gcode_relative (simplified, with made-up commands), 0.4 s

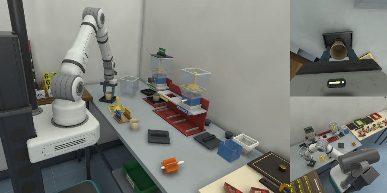R 426 357 42, -1 -1 -100, 63 -78 0, 51. Base. Camera -147 -845 585, 56 74 -38, 82 -57 7

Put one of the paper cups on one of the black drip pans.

G91 G1 X0.1 Y-0.5 Z-4.2 A0.0 B0.0 C0.0 S50.1
